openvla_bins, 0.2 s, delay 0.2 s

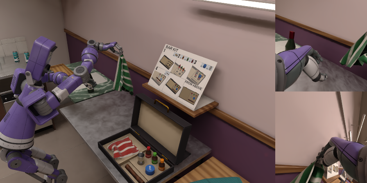R -124 -290 1748, 73 63 28, 68 -61 -39, 0, tips 13 39 125, 24 47 125, 4 51 126, -12 47 122. L -359 -43 1909, 81 56 19, -21 58 -79, 46, tips 15 -17 124, 21 -78 125, 4 -77 125, -12 -78 122. Base. Camera 1077, 0 -88 -48

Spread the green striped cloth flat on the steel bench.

128 127 128 128 128 128 0 128 128 128 128 128 128 128 128 128 128 128 128 137 129 119 119 120 109 121 128 128 128 128 128 128 128 128 128 128 128 128 128 128 128
